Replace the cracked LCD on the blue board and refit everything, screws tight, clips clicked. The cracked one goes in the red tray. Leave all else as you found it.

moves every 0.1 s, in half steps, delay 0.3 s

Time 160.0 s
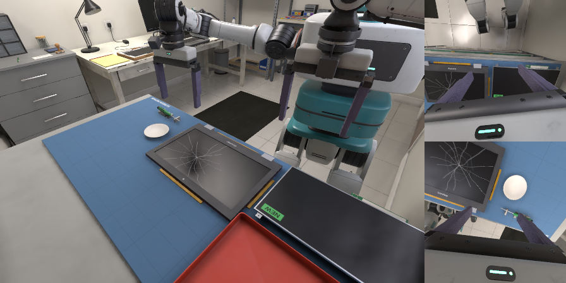C537 R470584414500600500415500553128e488539484 L556574358500600500585500447128e623519326

hold
R500494500 L500494500
R500482500e500482500 L500482500e500482500
R500466500e500464500 L500466500e500466500
R500454500e500456500 L500454500e500456500
R500448500e500454498 L500450500e500454502
R500452500e500456498 L500452500e500456502
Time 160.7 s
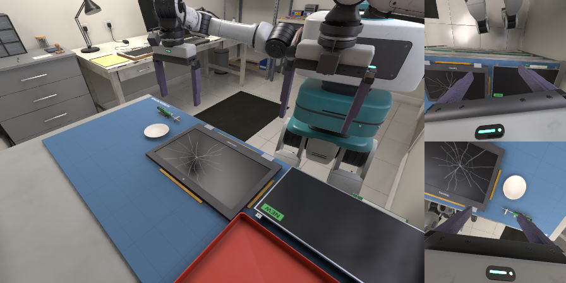C537 R470580414500600500415500553128e488535484 L556570358500600500585500447128e623515326

R500462500e500462500 L500462500e500462500
R500464500e500464500 L500464500e500462500
R500464500e500462500 L500464500e500462500
R500470500e500464502 L500468500e500464498
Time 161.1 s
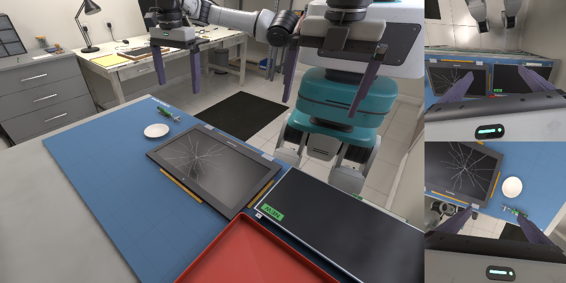C537 R470570414500600500415500553128e488525484 L556560358500600500585500447128e623506326

R500482500e500474502 L500482500e499474496
hold
hold
hold
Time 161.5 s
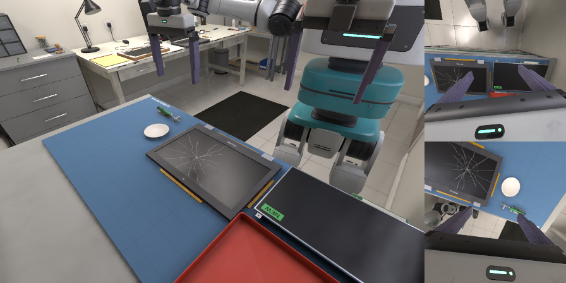C537 R470563414500600500415500553128e488518484 L556553358500600500585500447128e623498326

hold
R506500497 L504500499
R532508487500502500500 L521518495500502500500
R563516477 L541536490500504500500
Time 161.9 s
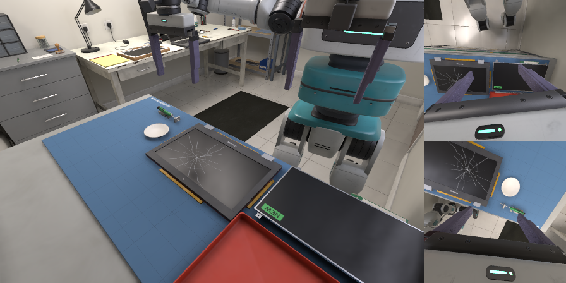C537 R470564414500600500415500553128e488518484 L556553358500600500585500447128e623498326

R586520467500504500500e494498487 L556550484500506500500
R600522463500506500500 L564556483500508500500
R603524461500506498500 L566560482500508500500
R601524461500504498500 L568560482500508500500
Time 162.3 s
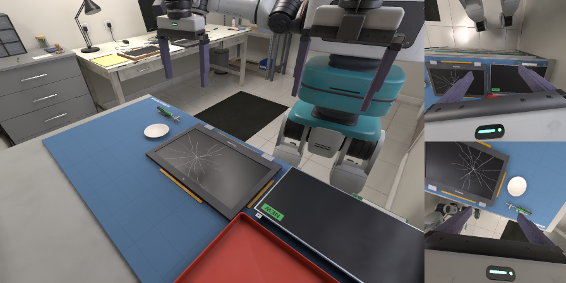C537 R482567410500600500416500555128e487517483 L564560356500600500583500445128e630502321

R601524461498504498500 L566560482500508498500
R603524461498506498500e496450442 L562556485502508498500
R603526461500506498500 L551544489
R603524461500504498500 L537530491500504500500
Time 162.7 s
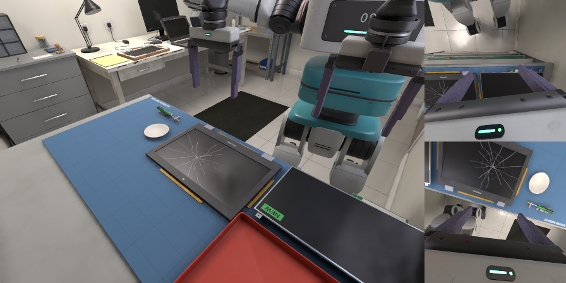C537 R504572402499600500419499558128e485511474 L579574352499600500580500439128e643510314

R601524461498504498500 L520516495
R598524464498506498500e516450401
R582520468e522458412
R561514475500502498500e519474433
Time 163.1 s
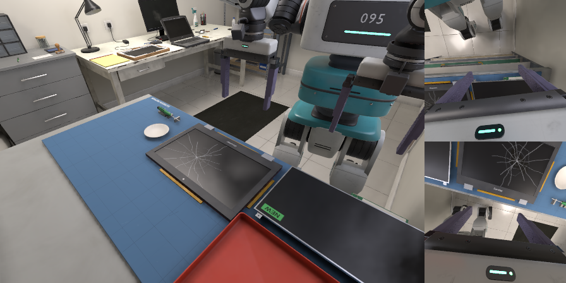C537 R527578393499600500421499561128e486499455 L587581351499600500578501437128e651515311

R532506485
R509502495
hold
hold
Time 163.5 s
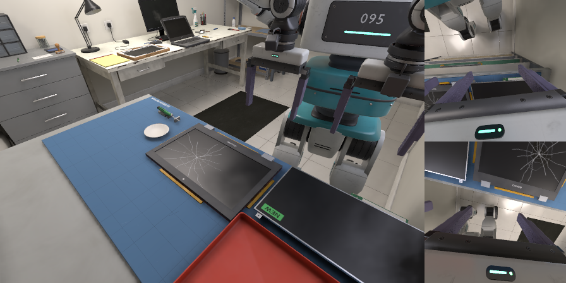C537 R540581388499600501422499563128e490492439 L587581350500600500578500437128e651515312

hold
hold
B500500498
B500500493
B500500485
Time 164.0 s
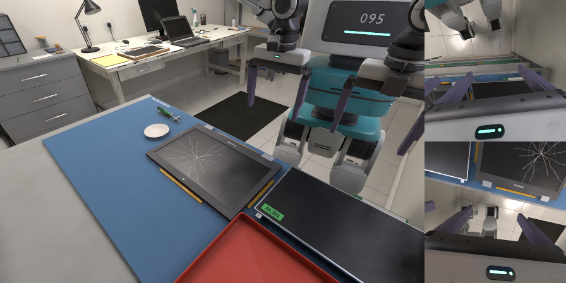C537 R540581388500600500422500563128e490493439 L587581351500600500578500437128e651515312

B500500477
L498500500 B500500469
B500500462
B500500455
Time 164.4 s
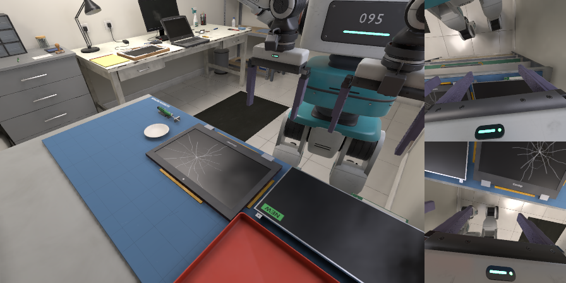C537 R539581391500600500424500565128e490493445 L584581351500600500576500434128e646515310

R500500502 B500500449
B500500443
R500500502500502500500 B500500437
B500500432
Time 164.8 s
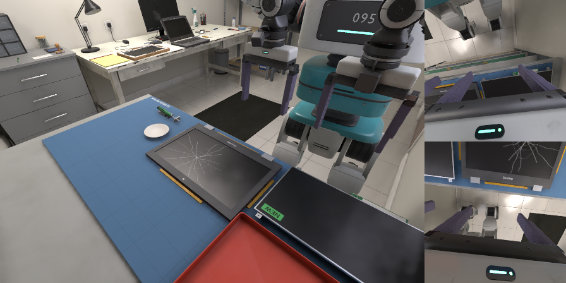C537 R535581400500600500433500574128e493493461 L575581356500600500567500426128e630515307

B500500428
B500500424
B500500421
B500500420
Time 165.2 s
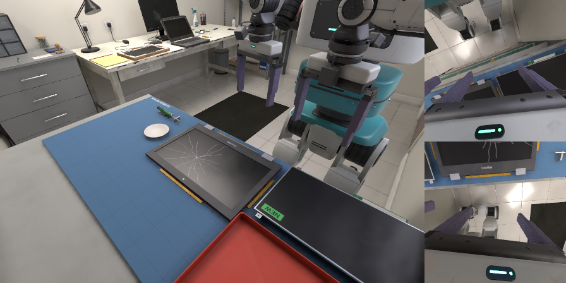C537 R531581417500600500449500586128e502493486 L561581365500600500551500414128e604515307

B500500419
B500500417
B500500417
L500500502 B500500419
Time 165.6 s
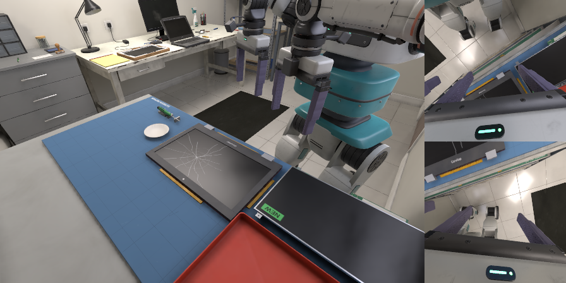C537 R530581438500600500471500596128e519493512 L547581380500600500529500404128e575515313

B500500421
B500500423
B500500426
B500500430
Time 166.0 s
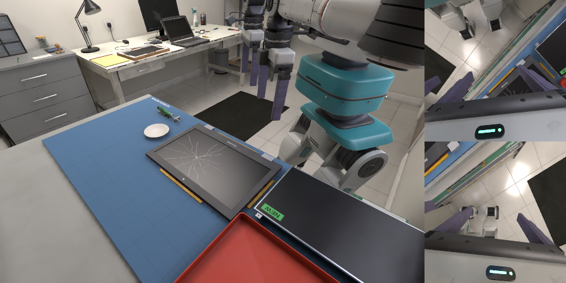C537 R534581459500600500496500600128e542493533 L537581399500600500504500400128e547515327

B500500435
B500500440
B500500446
B500500452
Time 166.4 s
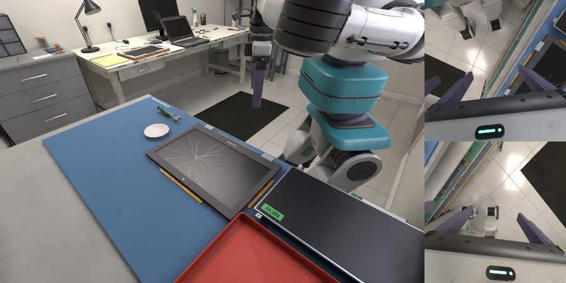C537 R543581476500600500518500598128e566493547 L532581417500600500482500402128e526515344

R498500500 L500500498 B500500459
B500500466
B500500473
R500500498 B500500481
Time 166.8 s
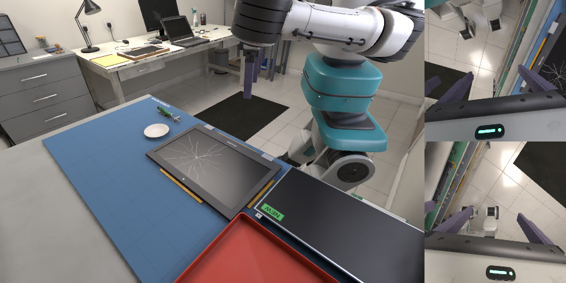C537 R551581487500600500534500594128e584493553 L531581431500600500467500406128e515515359

B500500489
R500500498500498500500 L500500498 B502500496
B510500500
B524500501
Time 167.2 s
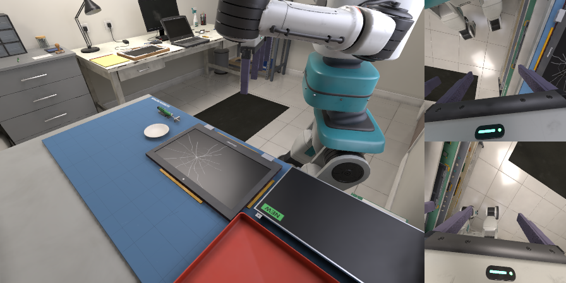C537 R555581492500600500541500591128e592493554 L531581437500600500460500408128e510515365

B539500500
B550500500
B557500501
B558500501
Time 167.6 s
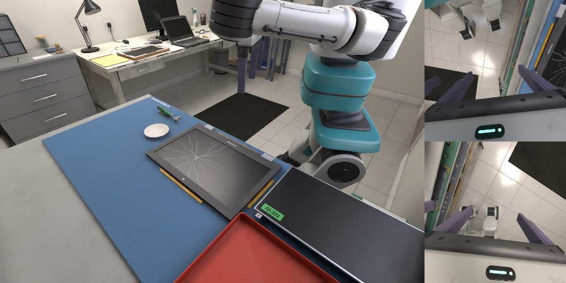C537 R549581494499600500540500592128e582493557 L525581439499600500459500409128e501515367

B556500500
L500500500 B549500500
B538500500
R502498500 B524500500
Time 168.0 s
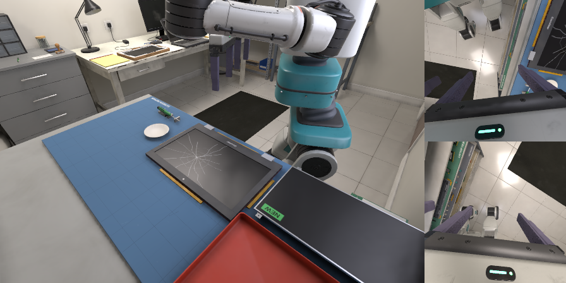C537 R525581501500600500540500592128e558493564 L501581446500600500460500408128e478515374

B509500501
B500500505
B498500511
B499500519
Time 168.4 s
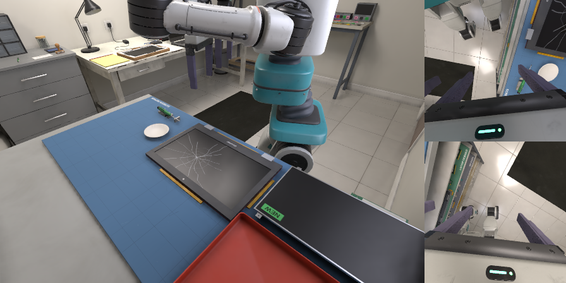C537 R511581505500600500540500592128e547493568 L486581450500600500460500408128e466515378

B500500528
B501500536
R500500498 B501500543
B501500549
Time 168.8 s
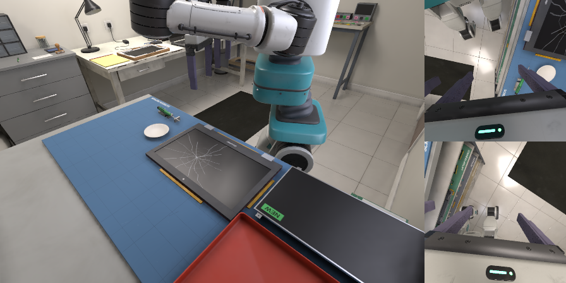C537 R509581502500600500536500593128e541493566 L487581446500600500464500407128e471515372

L500500498 B500500556
B500500562
B500500567
B500500571
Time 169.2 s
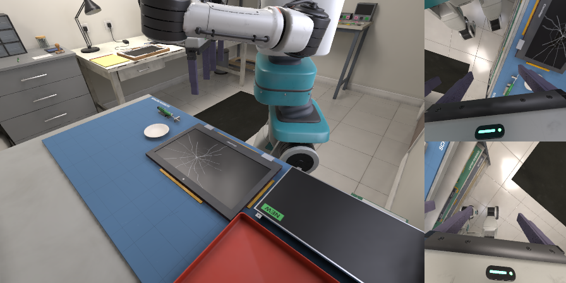C537 R501581493500600500523500597128e523493560 L487581435500600500477500403128e482515358

B500500575
R500500498 B500500578
B500500580
B500500582
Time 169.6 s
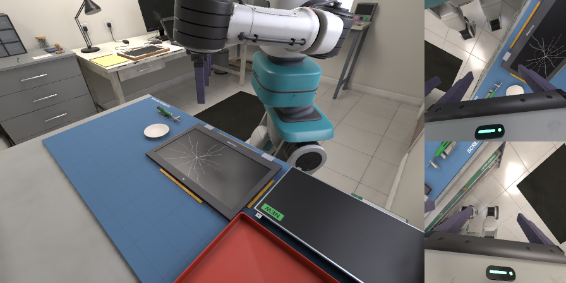C537 R492581477500600500502500600128e499493547 L491581417500600500498500400128e503515340

B500500582
B500500582
B500500581
B500500579
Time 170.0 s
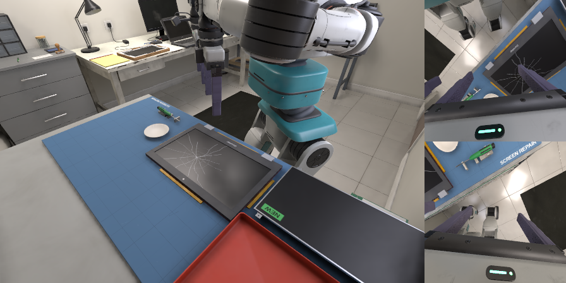C537 R486581457500600500477500597128e475493525 L500581398500600500522500402128e530515326

B500500576
B500500573
B500500568
B500500563
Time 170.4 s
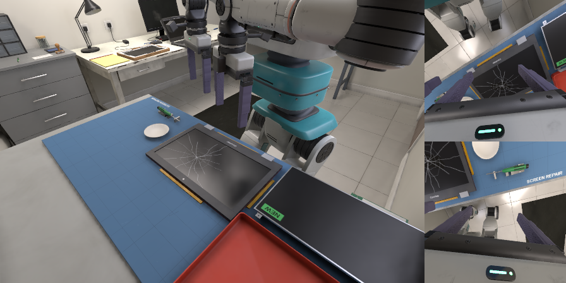C537 R486581435500600500454500589128e459493499 L513581382500600500545500411128e560515320

B500500558
B500500552
R500500502 B500500545
B500500538
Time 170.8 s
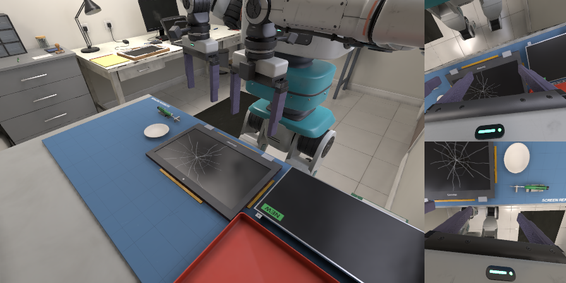C537 R489581418500600500437500578128e450493476 L527581372500600500562500422128e584515320

B500500531
B500500523
L498500500 B500500515
R498500502
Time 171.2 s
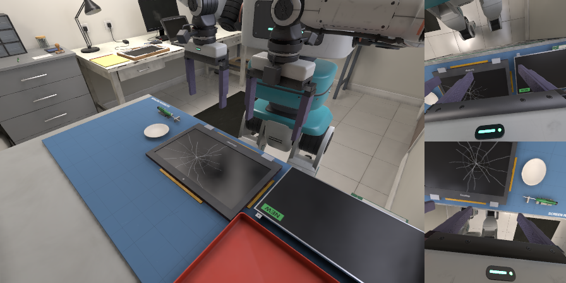C537 R494581407500600500427500568128e447493462 L538581366500600500573500431128e599515322

hold
hold
hold
hold
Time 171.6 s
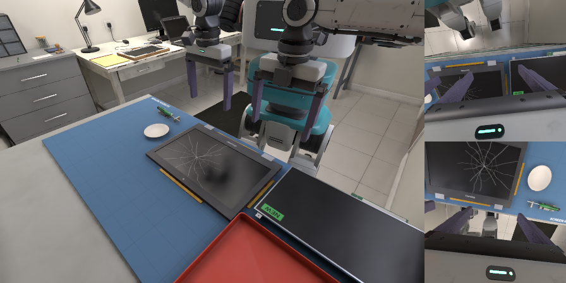C537 R495581405500600500425500566128e446493459 L539581365500600500575500433128e602515323

R514510484493500491460 L499530506500502500460
R530522467483502482460 L498560514500504500460
R539530460478502477460 L497580519500504500460
R544530453476502475500 L497586519500504500460
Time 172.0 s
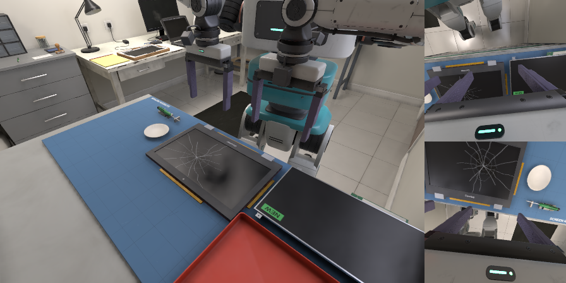C537 R496582404502600498425503566128e446494459 L539583366500600500574500433128e601516323

R545530451476502473460e486536502 L498582512500504500460
R545530451476502473460 L499570506500502500464
R545530451474502473460 L500550502
R545530451474502473460 L500534500500500502460
